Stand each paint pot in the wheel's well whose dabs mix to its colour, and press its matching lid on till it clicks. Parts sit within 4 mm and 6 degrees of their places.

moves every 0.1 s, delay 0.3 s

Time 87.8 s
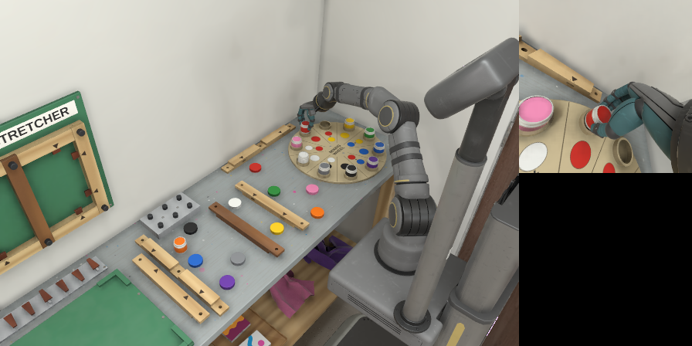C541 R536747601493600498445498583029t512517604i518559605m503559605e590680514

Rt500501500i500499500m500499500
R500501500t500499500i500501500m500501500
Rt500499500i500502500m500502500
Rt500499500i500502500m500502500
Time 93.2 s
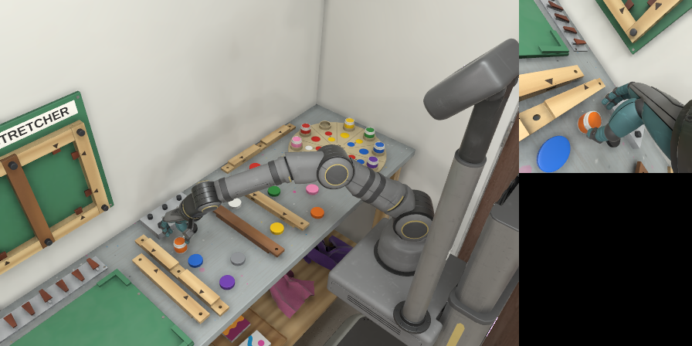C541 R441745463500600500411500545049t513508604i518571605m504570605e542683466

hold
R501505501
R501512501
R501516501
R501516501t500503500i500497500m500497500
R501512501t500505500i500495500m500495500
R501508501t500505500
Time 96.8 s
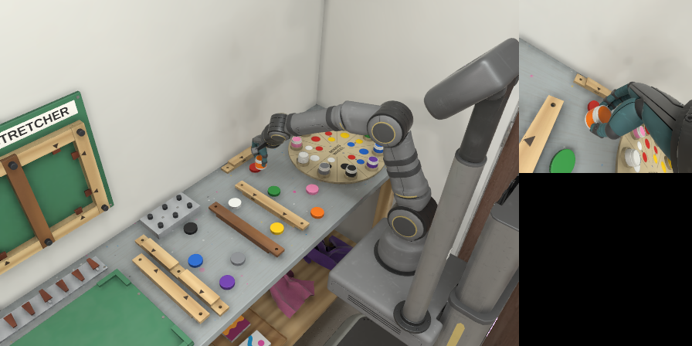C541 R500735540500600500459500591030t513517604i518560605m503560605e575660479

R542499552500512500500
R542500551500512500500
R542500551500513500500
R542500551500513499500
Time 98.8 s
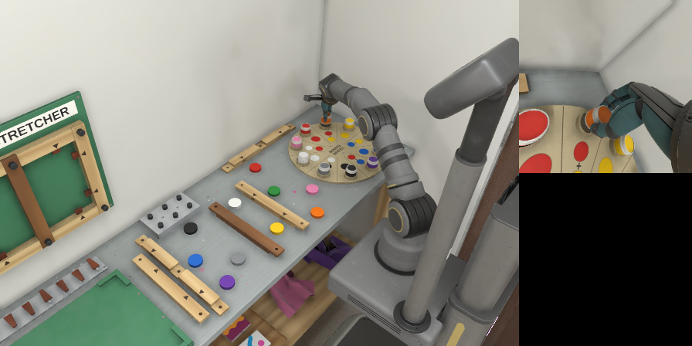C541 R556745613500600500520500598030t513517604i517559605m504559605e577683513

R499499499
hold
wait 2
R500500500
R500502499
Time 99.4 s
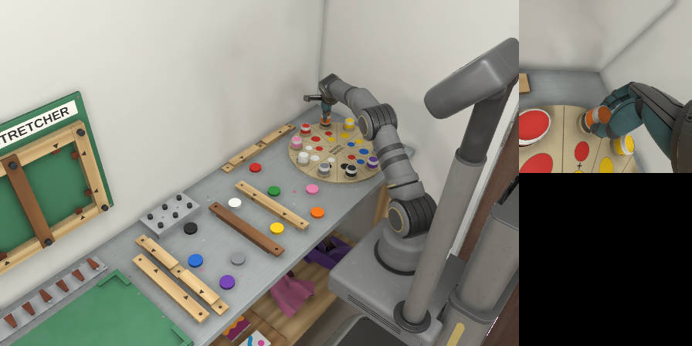C541 R555745612500600500520500598030t513517604i517559605m504559605e577683513

R499504498
R499505498
R500506498
R501506499
R500506500
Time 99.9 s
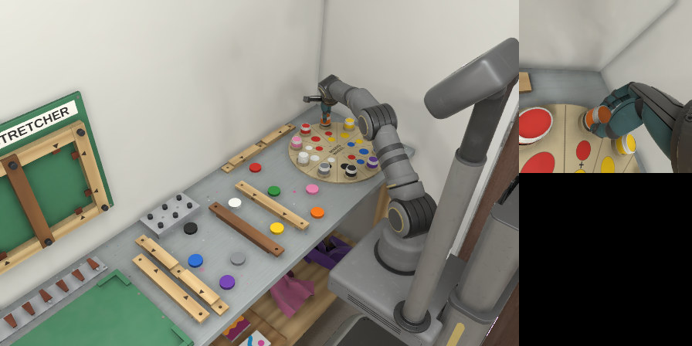C541 R555746612500600500520500598030t513517604i517559605m504559605e577683513

R500507500
R500506500t501511498i500493499m500496499
R500504500t500504500i500497500m500499500
R500502500t500499500i500501500m500501500
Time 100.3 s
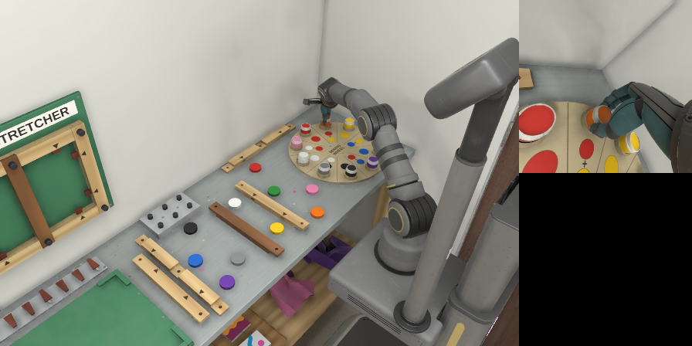C541 R555749612500600500520500598030t513517604i517560605m504560605e576683513

Rt500499500i500501500m500501500
Rt500499500i500502500m500502500
Rt500498500i500502500m500503500
Rt500495500i500506500m500506500
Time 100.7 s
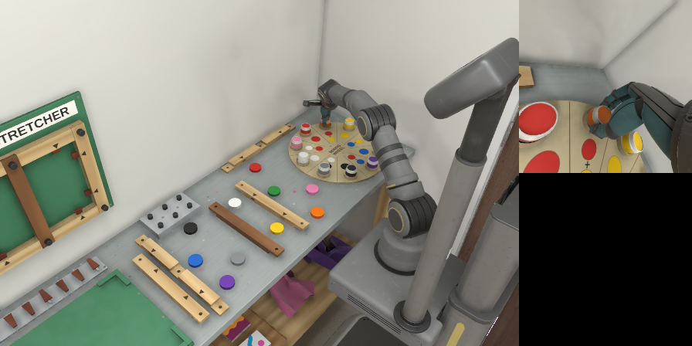C541 R555750612500600500520500598034t512515604i518561605m504561605e576684513

Rt500495500i500506500m500506500
Rt500497500
hold
hold
hold
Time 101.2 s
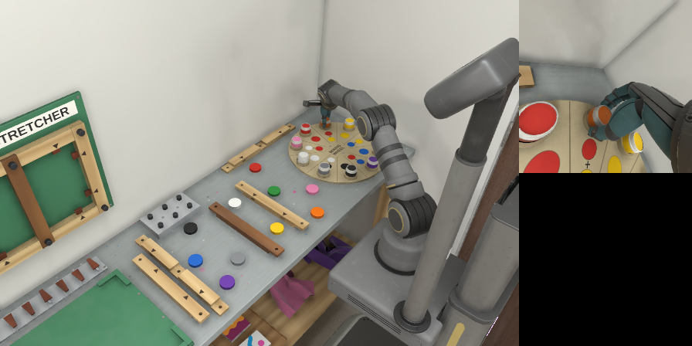C541 R555750612500600500520500598045t512511605i518568606m504568605e576684513

R500489498500501500500
R499477494500502500500t500498500i500502500m500502500
R495469480500504500500t500496500i500504500m500504500
R491470464500506500500i500504500
R488478450500508500500
R488486443500508500500
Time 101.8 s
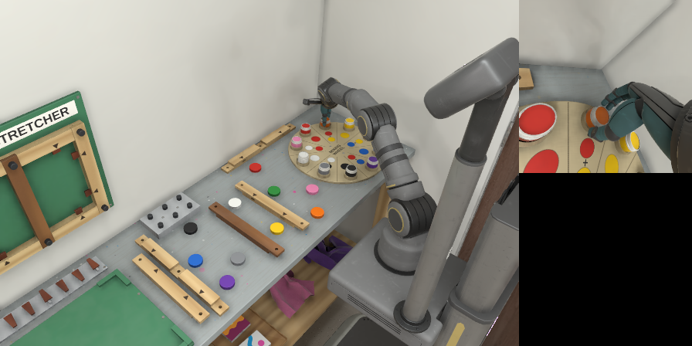C541 R555745611500600500522500598046t512510605i518569606m504569605e576680510

R487494439500508500500
R487498438499508499500
R486500437499509499500
R486500438499509500500
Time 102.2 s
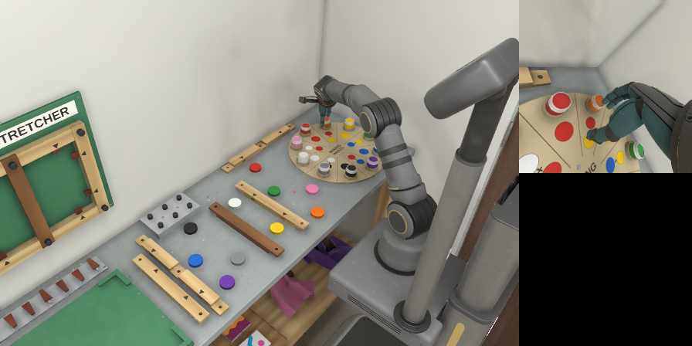C541 R551738593499600501530500595052t512507605i518572606m504572605e575667495

R486500438499509500500
R486500438499508500500
R486500438500508499500
R486500438500508499500
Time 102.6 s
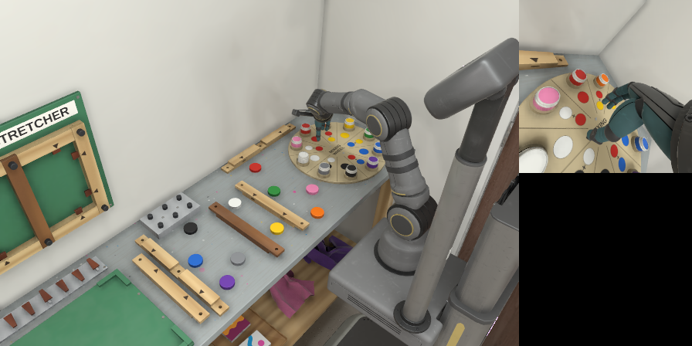C541 R547738570500600501540500592052t512507605i518572606m504572605e577660481

R486502439499509499500
R486506439499509500500
R487515444499509500500
R489524451499508500500
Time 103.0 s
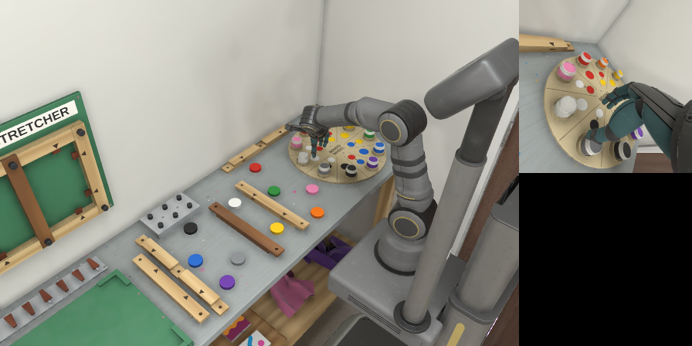C541 R543738548500600501549499587052t512507605i518572606m504572605e582656472

R493529469499506500500
R497528486
R499519497
hold
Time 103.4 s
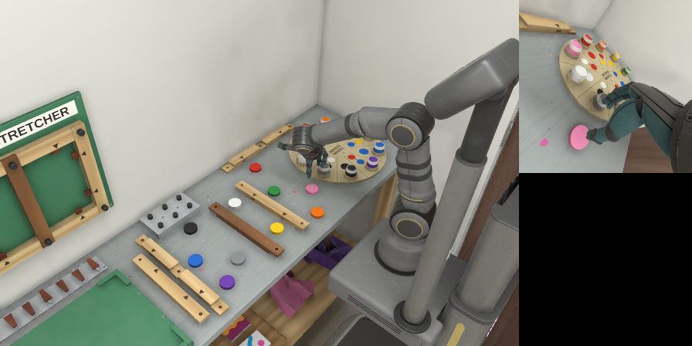C541 R539744528500600500558500582052t512507605i518572606m504572605e582656469

hold
hold
R500500501
hold
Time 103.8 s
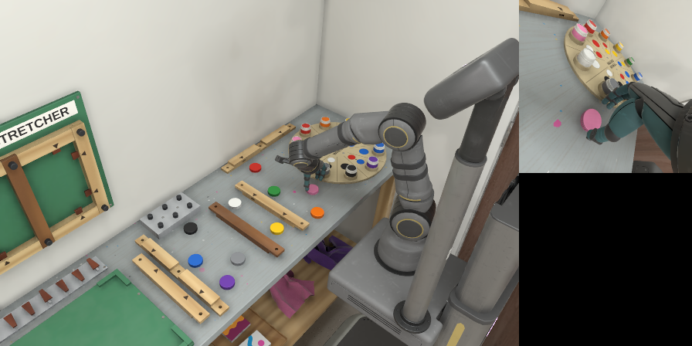C541 R538750526500600500559500581052t512507605i518572606m504572605e579657470

hold
R500500502
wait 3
R500505500
R499510500
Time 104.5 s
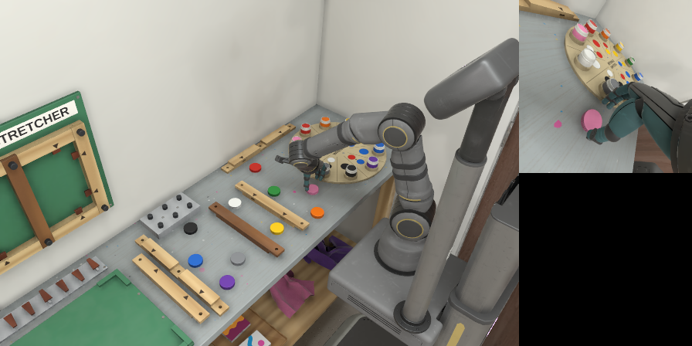C541 R538750526500600500559500581052t512507605i518572606m504572605e579657470

R499513500
R499512501t500503500i500498500m500497500
R500509501t500505500i500496500m500495500
R500506501i500496500m500495500
Rt500505500i500495500m500495500
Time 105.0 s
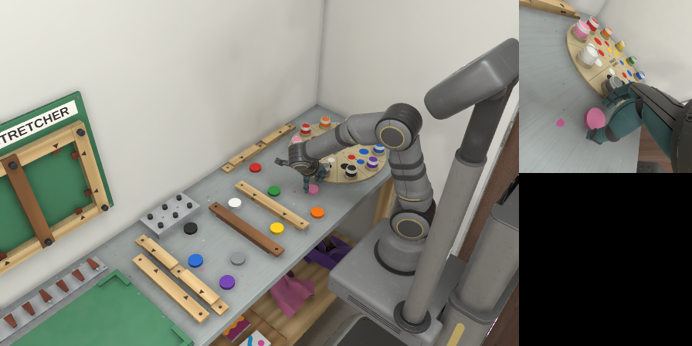C541 R538753526500600500559500580052t512507605i518572606m504572605e577658471

Rt500504500i500495500m500495500
Rt500504500i500495500m500495500
Rt500504500i500494500m500495500
Rt500499500i500494500m500499500
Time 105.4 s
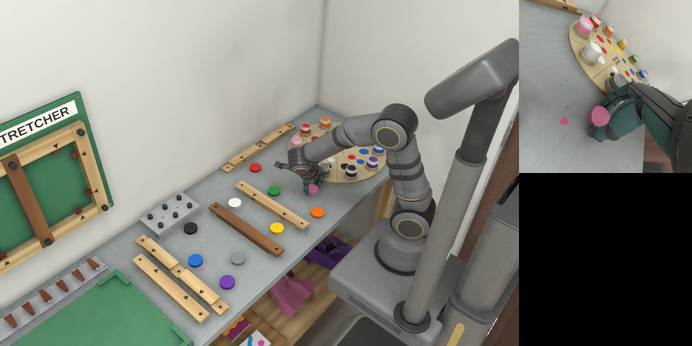C541 R538755526500600500559500580042t512512605i518567606m504566605e576658472

R501498501t500501500i500499500
R500488501500499500500t501508499i500496499m500498499
R500476504500498500500t501515497i500494498m500496498
R498464516500496500500t501512498m500496499
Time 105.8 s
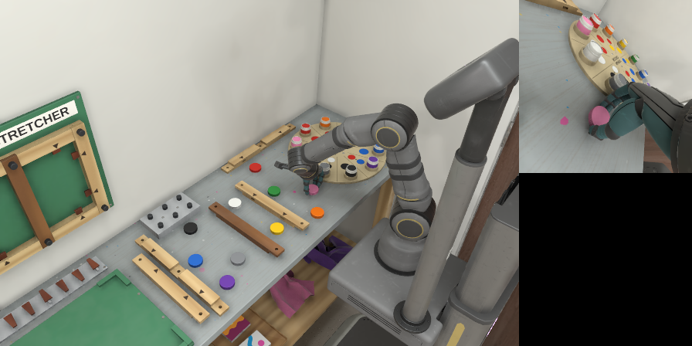C541 R538755526500600500559500581037t512512605i518562606m504563606e576658472

R496459530500494500500t501512498i500493499m500495499
R493464545500493499500
R491474555500493500500i499493499
R490485562500493500500t500512498
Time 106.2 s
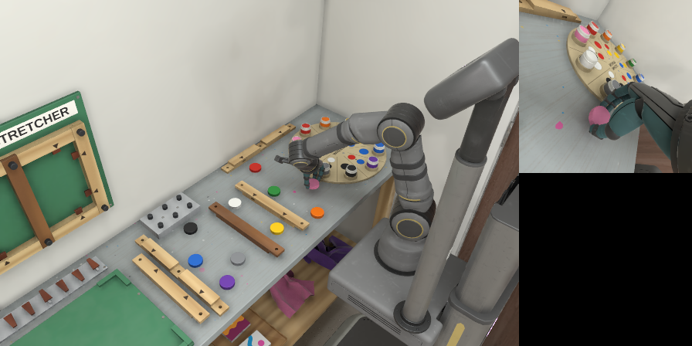C541 R538746529500600500557500582034t513515604i518561605m503563605e581656470

R489493565500492500500t501514497i499491498e480514530
R489497566501492500500t501516497i499490498m500494499
R490500566501492500500t501517496m500493498
R490502564501492500500
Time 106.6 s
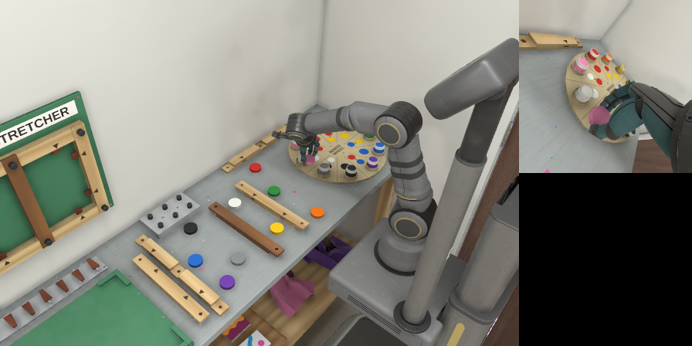C541 R534737549500600499549501587034t513515604i518561605m503562605e575660477

R490506560501493501500
R493513544501495501500
R496519526501497501500
R498516510
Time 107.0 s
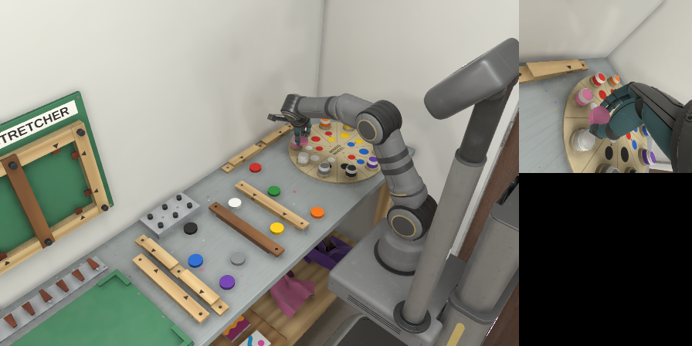C541 R529737572501600499540500592033t513516604i517561605m503562605e567668490

R500509503500499500500t500510499i500493499m501495499
R500502501
hold
Rt500512498
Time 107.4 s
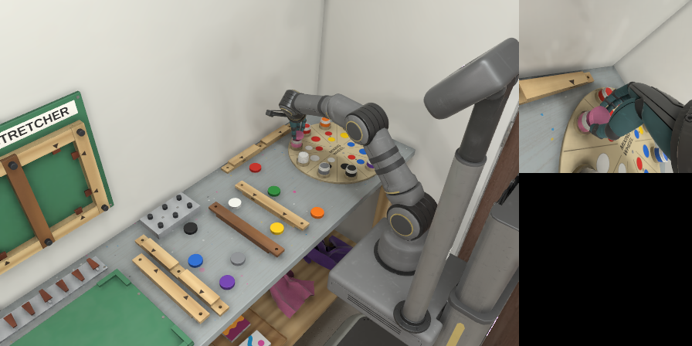C541 R527742581500600500537500593033t513516604i517561605m503562605e565672495

R500500500
hold
hold
R500500499
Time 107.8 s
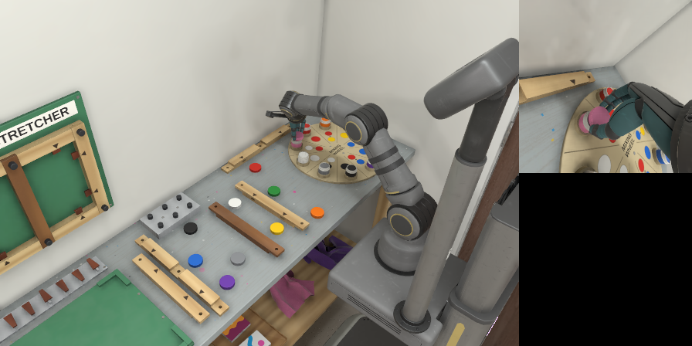C541 R527743581500600500537500593034t512515605i518561605m504562605e565673495

hold
hold
hold
hold
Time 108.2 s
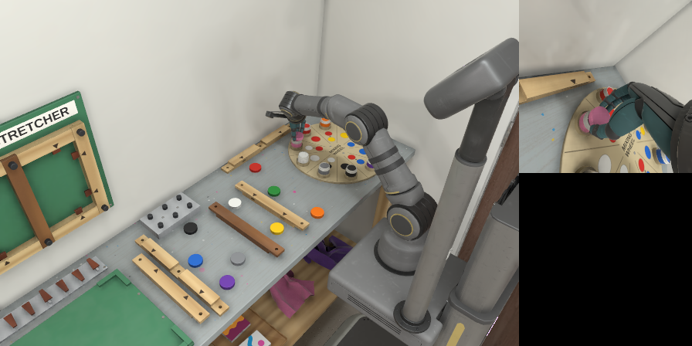C541 R527743581500600500536500593034t512515605i518561605m504562605e565672495

R499501501
R498503501
R498505500
R499506500
R500505500
R500505500t500509499i500495499m500497499
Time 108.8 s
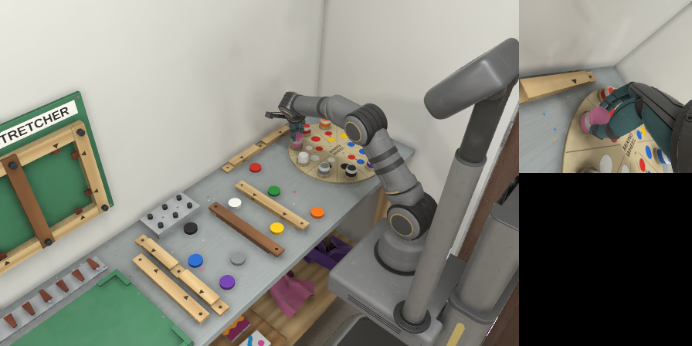C541 R527744581500600500537500593034t512515605i518561605m504562605e564673495

Rt500503500i500498500m500499500
Rt500499500i500501500m500501500
Rt500499500i500502500m500501500
Rt500498500i500502500m500502500
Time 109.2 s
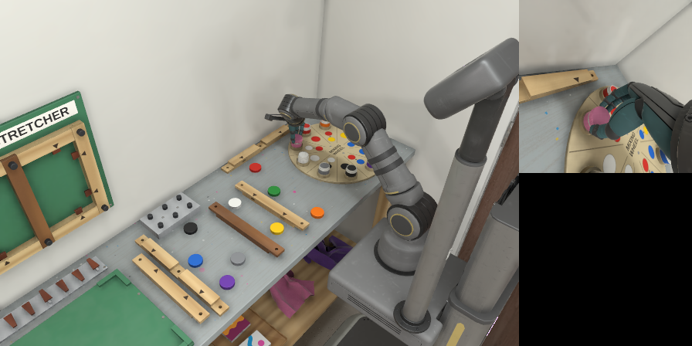C541 R527746581500600500537500593035t512514605i518561606m503562605e564674496

Rt500498500i500502500m500503500
Rt500495500i500507500m500506500
Rt501497500i500506500m500505500
hold
hold
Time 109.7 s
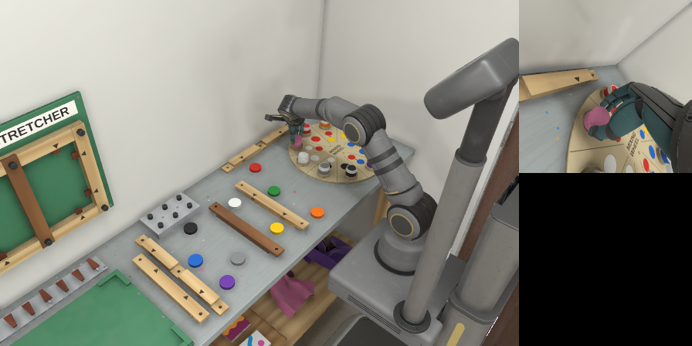C541 R527746581500600500537500593040t512512605i518564606m503565606e564674496

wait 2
R501493501
R500488499
R497488491
R494492483
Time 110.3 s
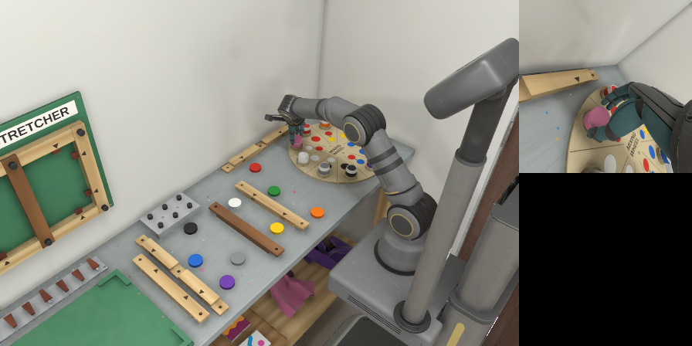C541 R527746581500600500537500593047t513509605i518569606m503569606e564673496

R493498480
R494502484
R497508490
R499512496
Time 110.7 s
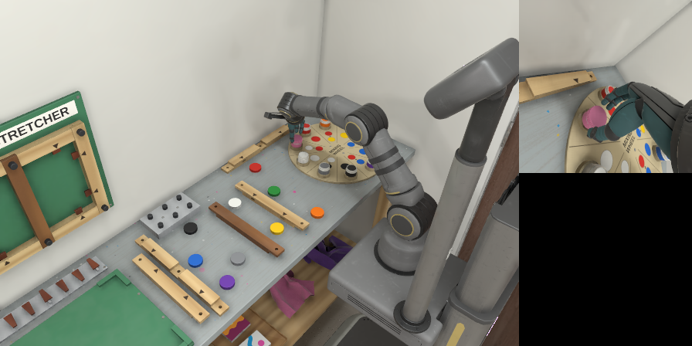C541 R525742577500600500536500593047t513509605i518569606m503569606e565671492

R500514499
R500517499
R500518499
Ri499500500m500500501
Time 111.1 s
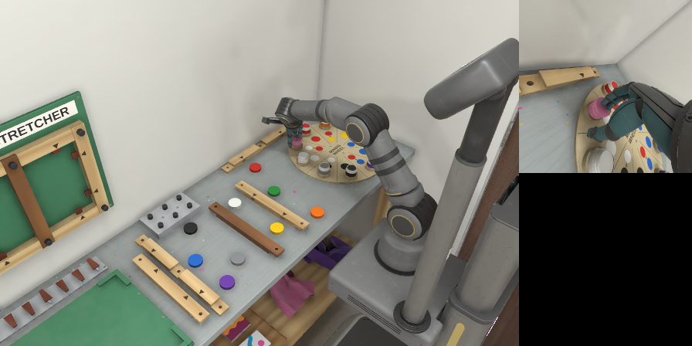C541 R524744574500600501536499593047t513509605i518569606m503569605e564670491

hold
Rm500499501
R500516500
R500514500m501499502
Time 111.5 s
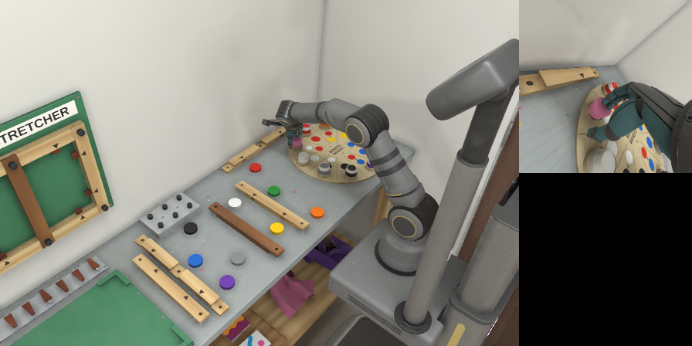C541 R524744574500600503536497593048t513509605i518569605m503570604e564670491

R500505500
R498494498
R486484491496496501500
R472477483498491501500t500497500i500503500m501502501
R459481475499488501500m500503500
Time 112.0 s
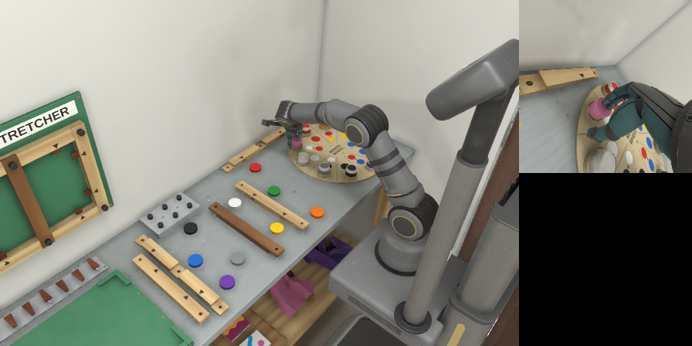C541 R524744574501600503536497593048t513509605i518569605m503570605e564670491

R452491471499487500500m500503499
R448500469499486500500
R448505469500486500500
R452515471500486501500
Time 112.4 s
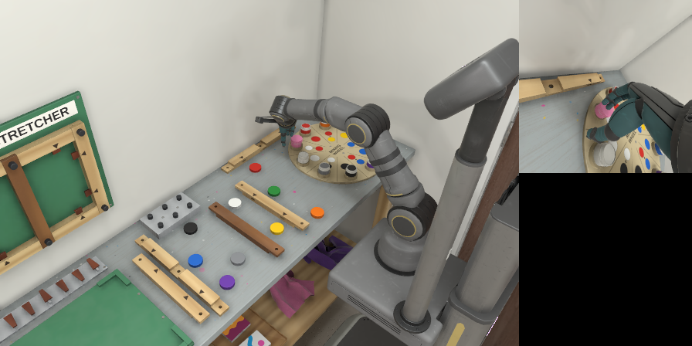C541 R514738567500600500527500596052t513507605i517572605m504571606e563669487

R459525475500486501500
R474530484500490500500
R488528493500495500500
R498518498
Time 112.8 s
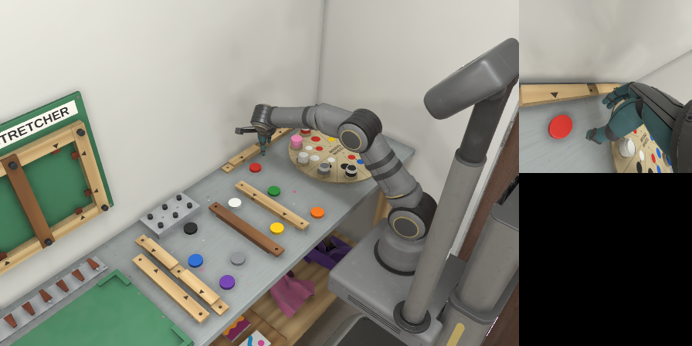C541 R496741555500600500509500600053t513506605i517572605m504572605e557672485

hold
hold
hold
R500500501
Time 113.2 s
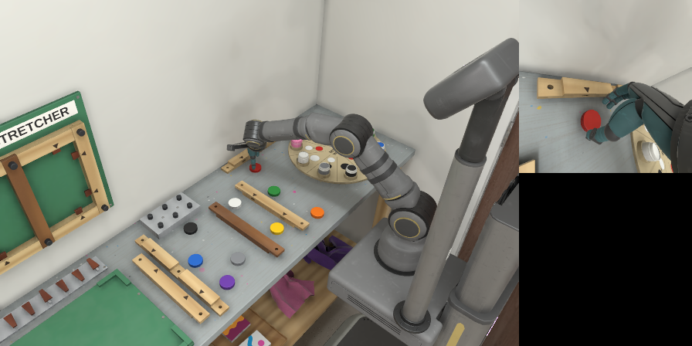C541 R491750552500600500503500600053t513506605i517572605m504572605e555675485

hold
R500503501
R501507502
R501511502
R501512502
R501511501t500505500i500495500m500495500
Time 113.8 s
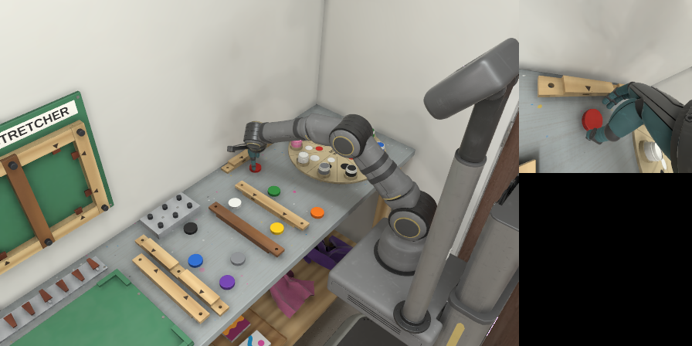C541 R491751552500600500503500600053t513506605i517572605m504572605e554675486

R501508500
R500504500i500495500m499495500
Rt500504500i500495500m499495500
Rt500504500i500495500m500495500
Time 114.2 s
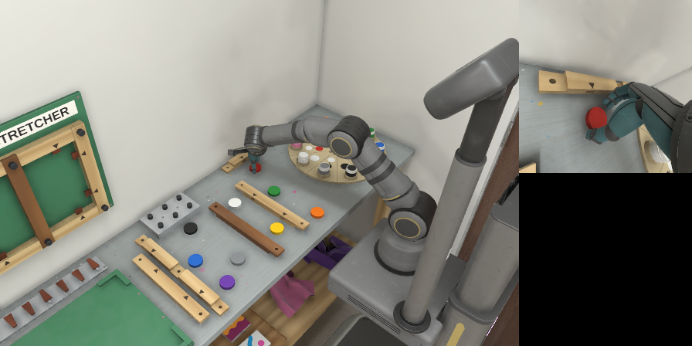C541 R492755552500600500503500600049t513508605i517570605m504570605e553676486

R501500501t500504500i500495500m500495500
Rt500504500i500495500m500495500
Rt500499500i500495500m500495500
R501494501t500504500i500498500m500499500
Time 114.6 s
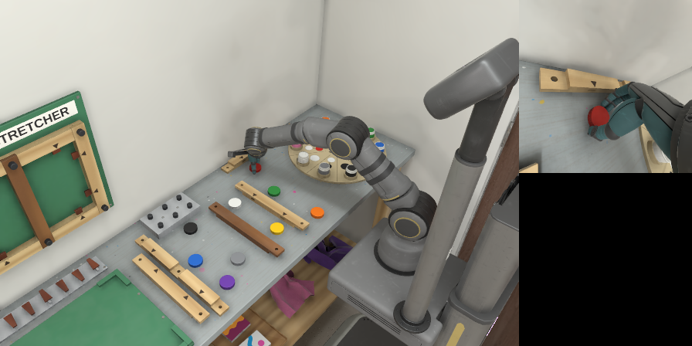C541 R491755552500600500503500600038t513513605i517564605m503564605e553677486

R501483501t500512498i500495499m500498499
R507470507t501520496i500492498m500497498
R516461516t501519496i500490498m500495498
R527461527t501519496i500488497m501492498
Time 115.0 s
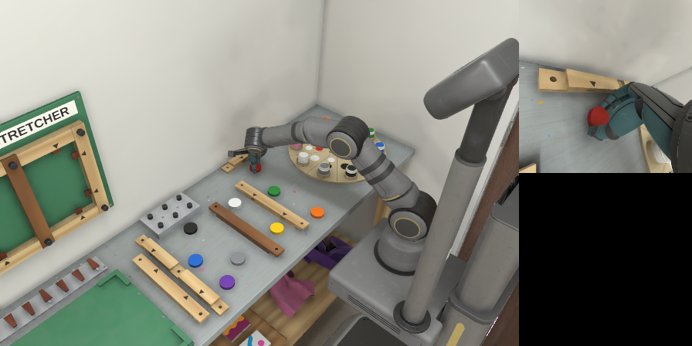C541 R492753553500600500503500600035t513513605i517561605m503562606e554676486

R535468536
R541479542i499487497
R544488545i499488497m500492498e521496518
R545494546
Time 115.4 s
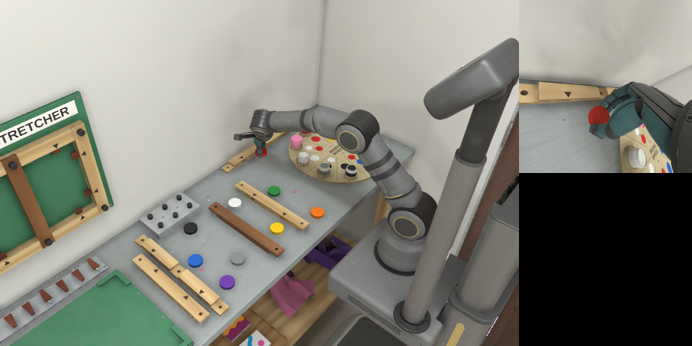C541 R499740561500600500503500600033t513516605i518561605m503562605e560671487

R545497547
R545499547
R545499547
R545501546
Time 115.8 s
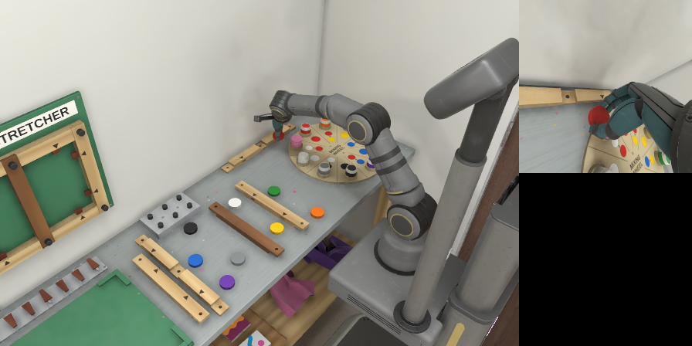C541 R515737578500600500503500600033t513515605i518561605m503561605e567671494

R543503544
R536509536
R523516524
R511517512
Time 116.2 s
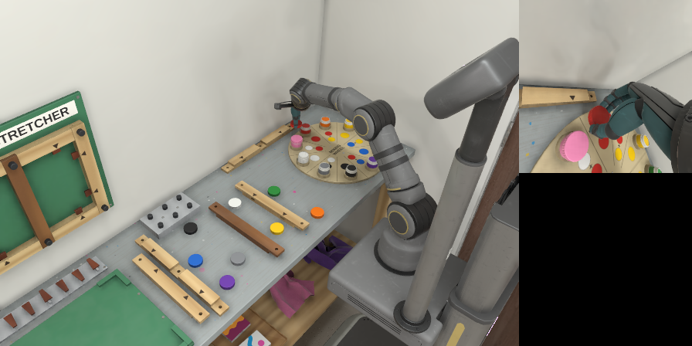C541 R530737595500600500503500600033t513515605i518561605m503561605e572674503

hold
R501504501
hold
hold
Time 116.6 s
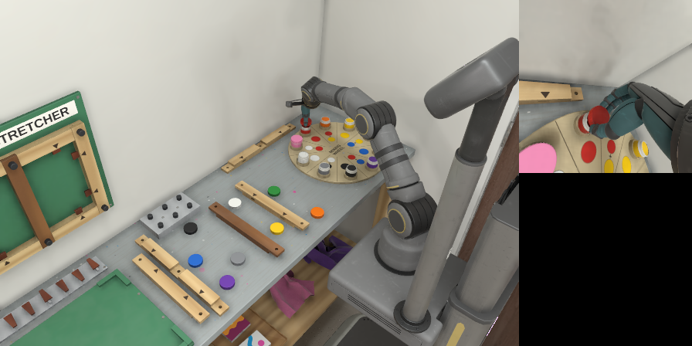C541 R536743601500600500503500600033t513515605i518561605m503561605e573678507

R500501500
R501503500
R501505500
R501506500
R500506499
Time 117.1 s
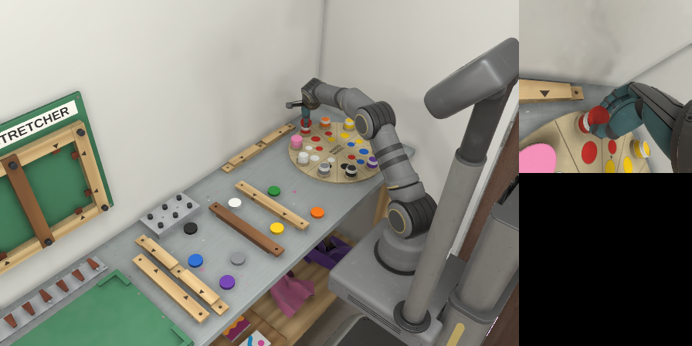C541 R536743601500600500503500600033t513515605i518561605m503561605e573678507

R500505500
R500504500t501510498i499494499m500496499
R500504500t501500500i500500501m500499500
Rt500499500i500501500m500501500
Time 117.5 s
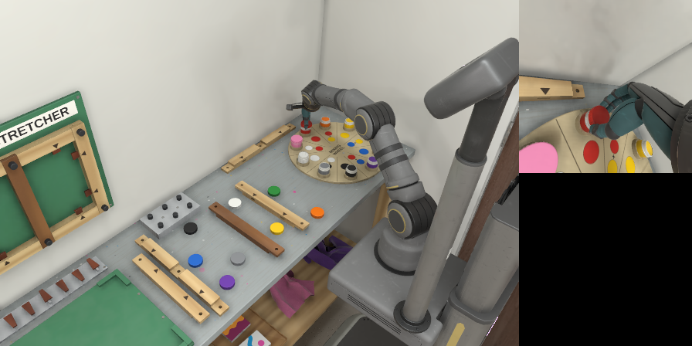C541 R536745601500600500503500600033t513515605i518561605m503561605e573678507

Rt500498500i500501500m500502500
Rt500499500i500502500m500502500
Rt500498500i500503500m500503500
Rt500495500i500506500m500506500
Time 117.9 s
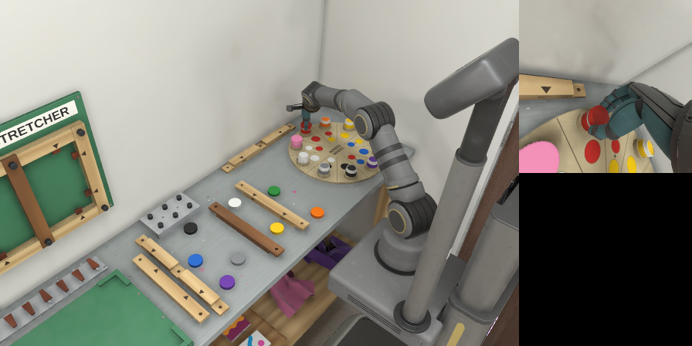C541 R536746601500600500503500600037t513513605i518563605m503563605e573678507

Rt500496500
Rt500498500
Rm501501500
hold
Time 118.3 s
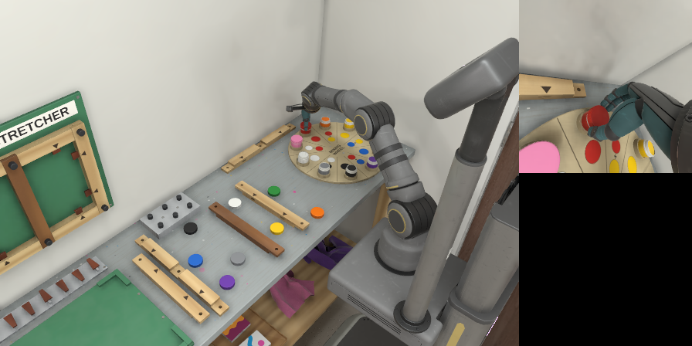C541 R536746601500600500503500600046t513509605i518568606m503568606e573678507

hold
R500493500
R500487499
R499487490
R498492481
R498498478
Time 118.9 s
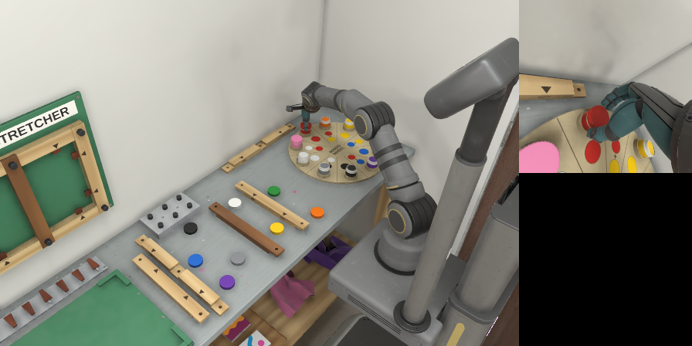C541 R536745601500600500503500600047t513509605i518569605m504569605e573678507

R498502482
R500508489
R499513495
R500516499
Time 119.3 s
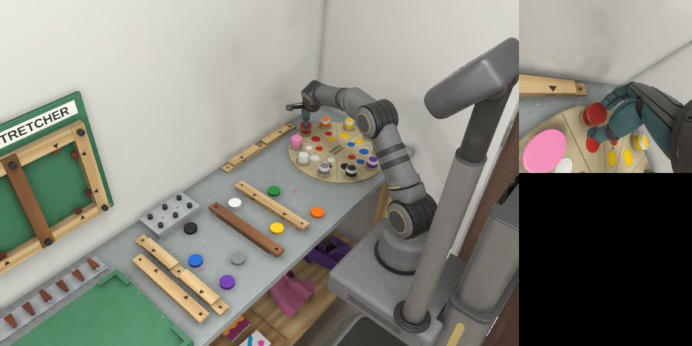C541 R536742595500600500503500600047t513509605i518569605m504569605e574673502

R500518500
R500519500
Ri500501500
R500517499
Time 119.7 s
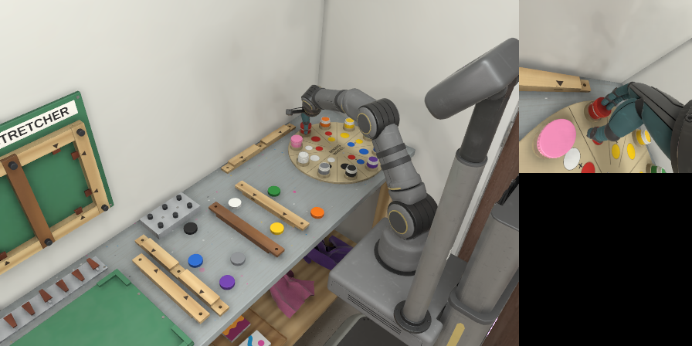C541 R536744594499600502503498600047t513509605i518568605m504569605e573672501

Rm500502502
Ri500502501
R500515499
R500505499i500502501
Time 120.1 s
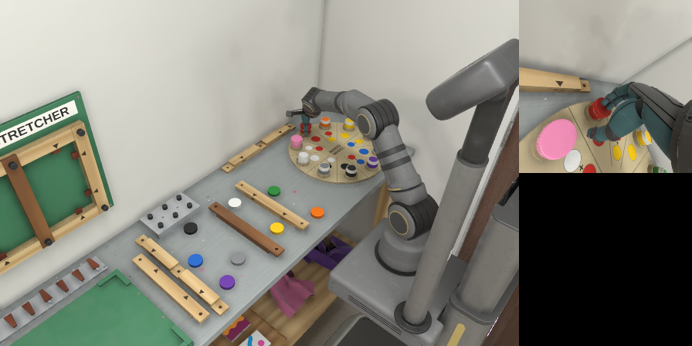C541 R536744594499600504503496600046t513509605i518568605m503568604e572672501

R499494497i500503501m500502502
R493484485496498500500m500502502
R486477469497496500500t500498500i500504500m500504501
R480481453499494500500i500502500m500502500
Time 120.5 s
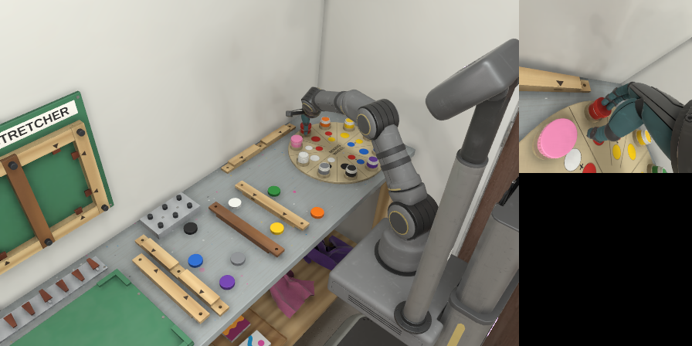C541 R536744593500600502503498600048t513509605i518570605m503570605e573672501

R477490446499494500500t500498500i500501500m500501499
R475497443499494500500
R475499442499495500500
R474500441499494500500
